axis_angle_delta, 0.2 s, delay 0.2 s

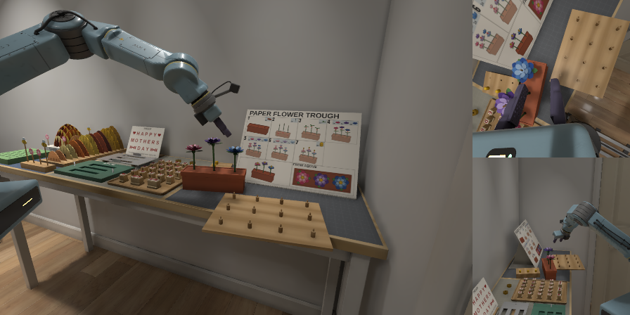R 719 33 992, 61 -6 -79, -8 -100 1, 39. Camera 538 -556 1084, 33 91 -26, 94 -34 2

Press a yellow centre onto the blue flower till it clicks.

position: 1.6 -6.9 -6.6; rotation: 0.13 0.56 0.82 2.9
